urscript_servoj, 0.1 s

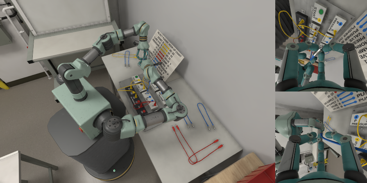R joints 80 30 -74 114 -146 56 47, 566 62 256, 55 73 -41, -52 -9 -85, 28, tips 0 -23 146, 19 11 147, -19 11 146. L joints 99 15 -86 46 -111 128 22, 597 97 224, -24 -30 -92, 80 48 -36, 11, tips 0 13 130, 14 -7 131, -11 -5 130. Torso joints 329. Base. Camera -60 -489 1044, 41 40 -82, 71 -71 0
servoj([1.3991, 0.5250, -1.2895, 1.9972, -2.5478, 0.9713, 0.8163]) # right
rq_move(204) # right
set_thumb([0.000, -0.023, 0.146]) # right
set_index([0.019, 0.011, 0.147]) # right
set_middle([-0.019, 0.011, 0.146]) # right
servoj([1.7193, 0.2638, -1.5016, 0.7975, -1.9424, 2.2255, 0.3891]) # left
rq_move(235) # left
set_thumb([0.000, 0.013, 0.130]) # left
set_index([0.014, -0.007, 0.131]) # left
set_middle([-0.011, -0.005, 0.130]) # left
set_torso([0.329])
set_base([0.000, 0.000, 0.0000])

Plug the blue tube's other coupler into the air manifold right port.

servoj([1.3615, 0.4948, -1.2859, 1.9344, -2.5332, 0.8974, 0.7874]) # right
set_thumb([0.000, -0.022, 0.146]) # right
servoj([1.7194, 0.2638, -1.5019, 0.7963, -1.9422, 2.2259, 0.3878]) # left
rq_move(255) # left
set_thumb([0.001, 0.011, 0.130]) # left
set_index([0.001, -0.002, 0.122]) # left
set_middle([-0.003, -0.007, 0.126]) # left
set_base([0.000, 0.000, -0.0001])
